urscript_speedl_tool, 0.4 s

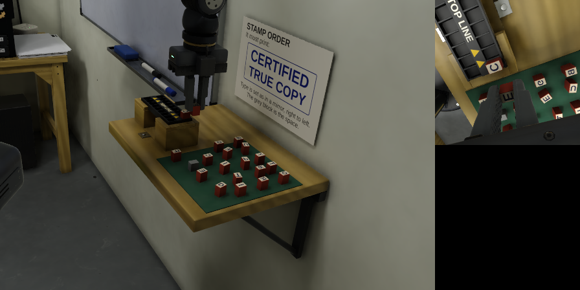R -13 371 878, 0 100 0, 89 0 46, 16. Base. Camera 1304, 4 47 88, 100 -9 0

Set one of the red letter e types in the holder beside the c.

speedl(in_tool([0.095, -0.024, 0.003, -0.01, 0.01, -0.17]), a=5)
rq_move(254)
set_base([0.000, 0.000, 0.000])
